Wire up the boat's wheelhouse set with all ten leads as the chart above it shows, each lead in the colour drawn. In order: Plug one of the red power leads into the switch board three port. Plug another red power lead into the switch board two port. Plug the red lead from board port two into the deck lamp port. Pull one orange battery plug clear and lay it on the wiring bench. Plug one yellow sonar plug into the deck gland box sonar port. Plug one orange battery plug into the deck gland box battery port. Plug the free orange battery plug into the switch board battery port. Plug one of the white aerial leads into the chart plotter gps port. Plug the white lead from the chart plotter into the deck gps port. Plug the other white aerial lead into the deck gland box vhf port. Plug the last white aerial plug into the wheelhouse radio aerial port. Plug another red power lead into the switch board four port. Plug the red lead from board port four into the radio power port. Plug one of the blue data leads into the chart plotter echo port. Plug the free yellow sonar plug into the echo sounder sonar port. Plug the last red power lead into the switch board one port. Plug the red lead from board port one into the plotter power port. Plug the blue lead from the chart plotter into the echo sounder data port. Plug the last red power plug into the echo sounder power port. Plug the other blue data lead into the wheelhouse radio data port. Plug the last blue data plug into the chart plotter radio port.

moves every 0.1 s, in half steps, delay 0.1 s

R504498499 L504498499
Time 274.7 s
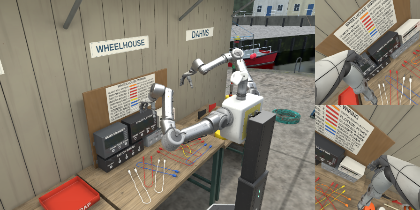C522 R559648720500600500434500575104t509490633i525612635m507613635r489613631e665587722 L481661604500600500567500425104t509510633i525388635m507387635r489387631e518661515

R504502499 L504502499
R504514499e496518501 L504514499e500514500
R504532499e496536501 L504530499e499530502
R504546499e496548501 L504544501e500544500
R502554501e495550503 L502552501e500550500
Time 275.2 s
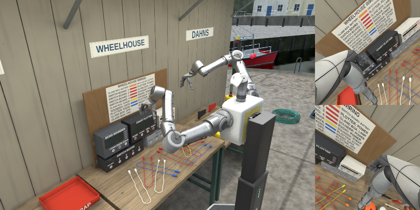C522 R560655720500600500433500575104t509490633i525612635m507613635r489613631e665593722 L482667604500600500567500425104t509510633i525388635m507387635r489387631e518667515

R502552501e495550503 L502550499e500550500
R504544499e496548501 L504544499e500544500
R506542500e496546501 L506542500e500542500
R506542500e496546501 L506542500e500542500
R504540499e496544501 L504538499e499540502
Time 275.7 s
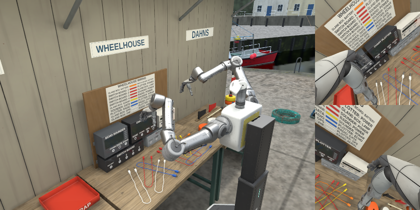C522 R560668720500600500433500575104t509490633i525612635m507613635r489613631e665605723 L482681604500600500567500425104t509510633i525388635m507387635r489387631e518680515

R502532499e496542499 L502532499e499534502
R502520501e497530497 L502518499e499520502
hold
hold
hold
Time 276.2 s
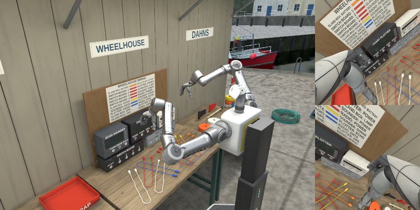C522 R559673720500600500433500575104t509490633i525612635m507613635r489613631e665611722 L481685604500600500567500425104t509510633i525388635m507387635r489387631e518685515

hold
hold
B496500503
R504498499 B483499513
B468498525
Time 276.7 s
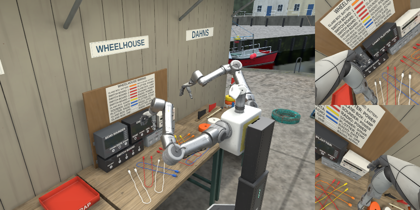C522 R558674718501600499432501574104t509490633i525612635m507613635r489613631e665611720 L482686601501600499568499426104t509510633i525388635m507387635r489387631e521685511

B457496533
B454496535
L509496497 B460497530
B475499519
hold
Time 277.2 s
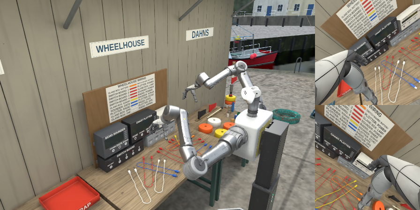C522 R565671690499600501425499566104t509490633i525612635m507613635r489613631e667611708 L501684567499600501575501434104t509510633i525388635m507387635r489387631e546684484

hold
hold
hold
hold
hold
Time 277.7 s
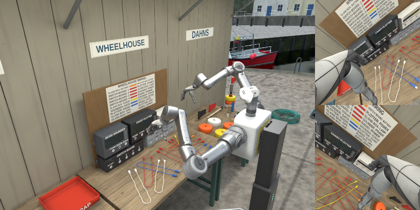C522 R562673693500600500425500566104t509490633i525612635m507613635r489613631e667611708 L499686569500600500575500434104t509510633i525388635m507387635r489387631e546685484

hold
hold
hold
hold
hold
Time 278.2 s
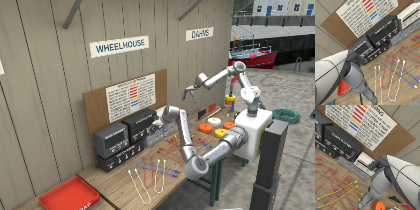C522 R562673694500600500425500566104t509490633i525612635m507613635r489613631e666611708 L499686569500600500575500434104t509510633i525388635m507387635r489387631e546685484

Ri499500500m500495500r500499500
Ri496500500m499469495r499481501
Ri493500500m499443473r499449488
Ri493500499m500444454r500434456
Rm501467452r501452446
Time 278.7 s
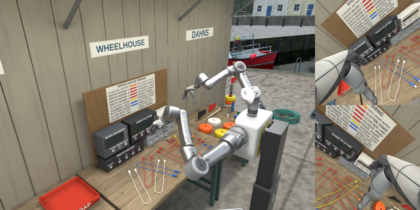C522 R563673693500600500425500566083t509490633i520611635m506567621r488576627e667611708 L499685569500600500575500434104t509510633i525388635m507387635r489387631e546685484

Rm501489475r502481457
Rm501497492r501497482
Rm500499496r501499493
Rr500501495
Li499500500m500505500r500501500
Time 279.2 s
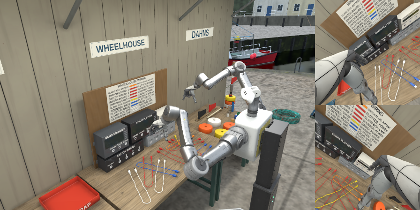C522 R563673693500600500425500566071t509490633i517608636m507547581r489542573e667611708 L499685569500600500575500434104t509510633i525388635m507387635r489387631e546685484

Li496500500m499530495r499519501
Li493500500m499557473r499551488
Li493500500m500556454r500566456
Lm501533452r501548446
Lm501511475r502519457
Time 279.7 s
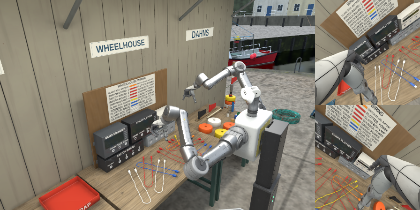C522 R562673693500600500425500566071t509490633i517608636m507547581r489544571e667611708 L499685569500600500575500434074t509510633i517388634m506451592r488455593e546685484

Lm501503492r501503482
Lm500501496r501501493
Lr500499495
Lr500499496
R501498502502496501500
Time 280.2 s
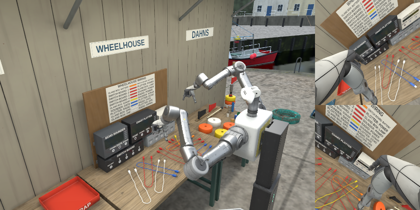C522 R562673693500600500425500566071t509490633i517608636m507547581r489544571e667611708 L499685569500600500575500434073t509510633i517388634m507453581r489457572e546685484

R496496505505490504500
R491494510508484507500
R488492513512478508500
R483490516518472510500
R480488517524466511500
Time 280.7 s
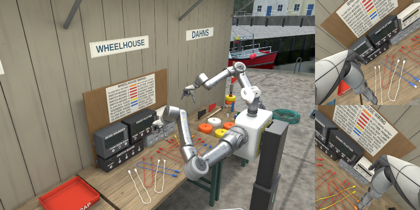C522 R558671696494599509415490552071t509490633i517608636m507547581r489544571e668614710 L499685569500600500575500434073t509510633i517388634m507453581r489457571e546685484

R478484516528460513500
R478482518533454514500
R480478519541450517500
R484474518547446517500e520540536
R489468515555442517500
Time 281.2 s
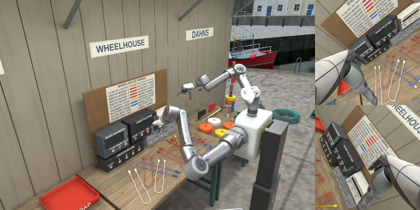C522 R551666701473590535405469506071t509490633i517608636m507547581r489544571e672620717 L499685569500600500575500434073t509510633i517388634m507453581r489457571e546685484

R494464513565440520500
R503462511573440520500
R514462510584442519500
R523460507592444520500
R535464502600446520500
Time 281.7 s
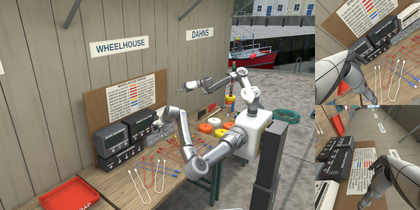C522 R550654705435546561426478437071t509490633i517608636m507547581r489544571e683630725 L499685569500600500575500434073t509510633i517388634m507453581r489457571e546685484

R545472497609448521500
R552484493616452519500
R560498487621456516500
R566516483626458513500
R572536478628458512500
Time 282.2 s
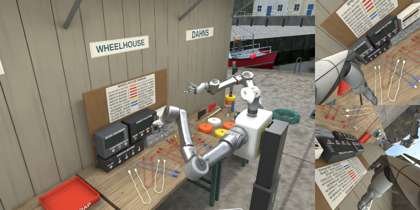C522 R563649701410476535457551426071t509490633i517608636m507547581r489544571e700640730 L499685569500600500575500434073t509510633i517388634m507453581r489457571e546685484

R575558479627460508500
R577578486629464504500
R578594492628464499500
R579608501625464494500
R579618514621466489500
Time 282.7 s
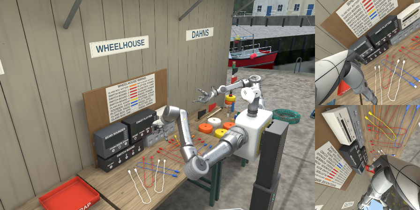C522 R582670695410473465468595507071t509490633i517608636m507547581r489544571e718649729 L499685569500600500575500434073t509510633i517388634m507453581r489457571e546685484

R581622529616468483500
R583622542609468479500e553520485
R584618553602470475500
R584610561595472470500
R584598568587476468500
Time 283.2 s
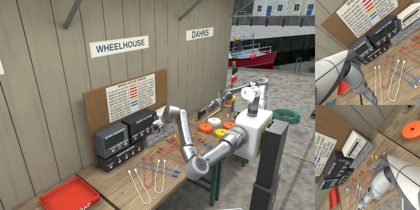C522 R604704705426537444469556577071t509490633i517608636m507547581r489544571e733652724 L499685569500600500575500434073t509510633i517388634m507453581r489457571e546685484

R581584571579478468500
R577570570568480469500
R572556566559484470500
R565544562551488472500
R555532552541490475500
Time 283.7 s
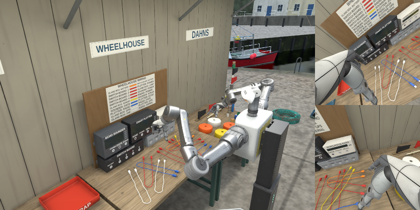C522 R624724724450581469464513592071t509490633i517608636m507547581r489544571e742653719 L499685569500600500575500434073t509510633i517388634m507453581r489457571e546685484

R544522541533492481500
R533514529524494484500
R522508517514498490500
R510502507507500496500
R504500501502500499500
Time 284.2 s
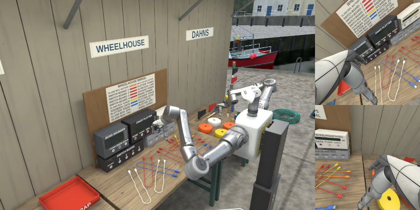C522 R632728732461591483460500592071t509490633i517608636m507547581r489544571e744653717 L499685569500600500575500434073t509510633i517388634m507453581r489457571e546685484

hold
hold
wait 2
R503498497
hold
R503498497
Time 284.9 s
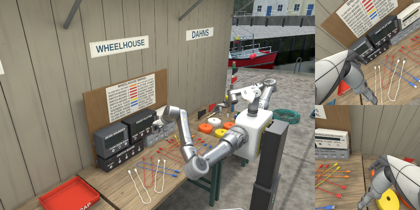C522 R632728732461591483460500592071t509490633i517608636m507547581r489544571e744653717 L499685569500600500575500434073t509510633i517388634m507453581r489457571e546685484

hold
R502498499
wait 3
L499500502499502502500
L495506509498506506500
L491510514497510510500
L488514517496514511500e494504506
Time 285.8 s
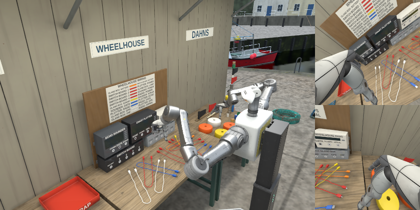C522 R632728732461591483460500592071t509490633i517608636m507547581r489544571e744653717 L498686570498600499573501432073t509510633i517388634m507453581r489457571e545684485

L482518524495518515500e491508508
L480522530494522519500e488510511
L479526535493524523500e488506511
L479530540490528526500e488506513
L480534546489534530500e487508515
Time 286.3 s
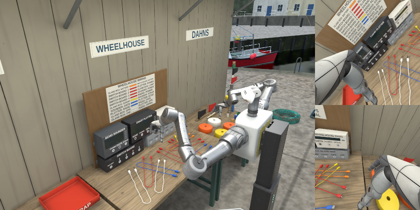C522 R632728732461591483460500592071t509490633i517608636m507547581r489544571e744653717 L492692578481598495558507419073t509510633i517388634m507453581r489457571e543686487

L480534552488540534500e484514518
L482538557487544536500e484510518
L486542565486548540500e483514520
L493542569484552545500e483510520
L502542576483556549500e483512522
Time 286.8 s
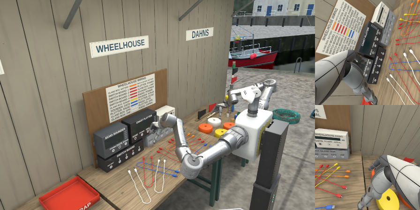C522 R632728732461591483460500592071t509490633i517608636m507547581r489544571e744654717 L486701592453588495526508404073t509510633i517388634m507453581r489457571e540687491

L511546581482562551500e483512522
L520544584483566555500e482510524
L529542584483566562500e486514519
L531528576487562569500e488514517
R502498499 L526512560492552569500e492512512
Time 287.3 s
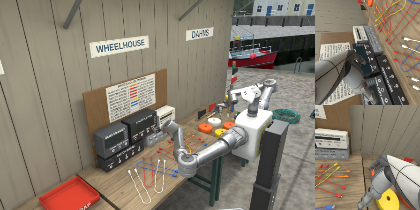C522 R632728732461591483460500592071t509490633i517608636m507547581r489544571e744653717 L488712616417551522467486407074t509510633i517388634m507453581r489457571e535690497

L517498541495538565500e496514505
L509486526498528562500e500512500
L510480516499522558500e500506500
L519482514499522558500e500506500
L530478518496526561500e499502502
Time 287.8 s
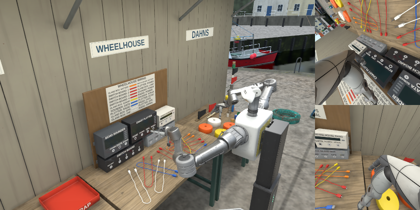C522 R632728732461591483460500592071t509490633i517608636m507547581r489544571e744653716 L491709626411507545456461419074t509510633i517388634m507453581r489457571e534692498

L547472523490532568500e499498502
L568472529482540578500e498488501
L588470535474550592500e494470506
L605472534465558608500e493446510
L611482526457564621500e495434511
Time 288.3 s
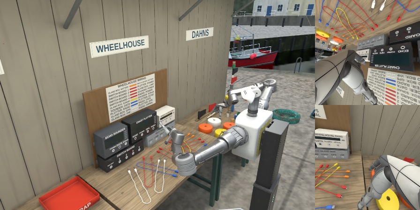C522 R632728732461591483460500592071t509490633i517608636m507547581r489544571e744653717 L510700635450460576476422443074t509510633i517388634m507453581r489457571e533685499

L606500509452564630500
L587518489449560631500
L559538470447556626500
L528548456448548616500e517440491
L502552446449542606500e519448491
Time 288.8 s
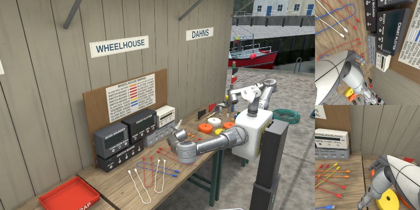C522 R632728732461591483460500592071t509490633i517608636m507547581r489544571e744654716 L534706634534494594555420475074t509510633i517388634m507453581r489457571e536666498

L483550440448536593500e519454491
L471546439451530579500e518464489
L466538439457524566500e517472491
L465530443462518555500e515478492
L466524446464514548500e513484491
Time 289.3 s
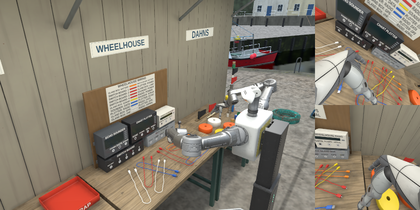C522 R632728732461591483460500592071t509490633i517608636m507547581r489544571e744653716 L528722618538560571592469477074t509510633i517388634m507453581r489457571e542657494

L469518451467512540500e511488493
L474514456471510533500e508490494
L478508462477508526500
L481506467480506523500
L483504472484504518500
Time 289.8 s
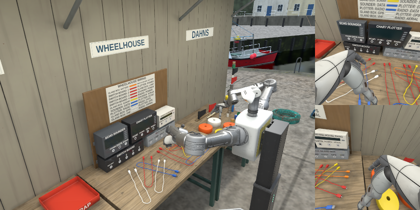C522 R632728732461591483460500592071t509490633i517608636m507547581r489544571e744653717 L519727605520585549596493473074t509510633i517388634m507453581r489457571e545654492

L486504479487502515500
L490502484491500510500
L497500491494500506500
L500498494
hold
